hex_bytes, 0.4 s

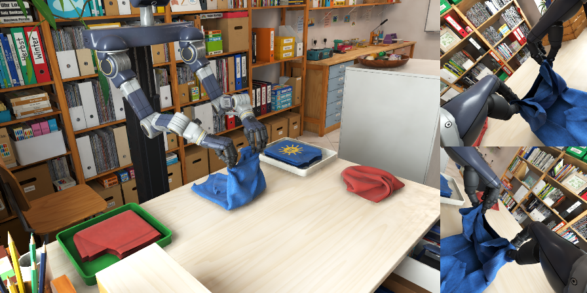R 14 532 1121, 35 93 -7, 92 -36 -18, 0, tips 17 39 125, 21 52 126, 8 50 127, -13 47 122, -28 49 110. L 110 531 1229, 11 93 -34, -28 36 89, 0, tips 15 -37 125, 21 -50 126, 5 -50 125, -13 -47 122, -28 -49 109. Base. Camera 717, -2 38 92, 100 5 0

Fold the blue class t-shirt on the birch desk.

7EF801809800800800FF68008008008008008008008008008008008008008008007F87F080E800800800FFF8008008008008008008008008008008008008008008007F7800802
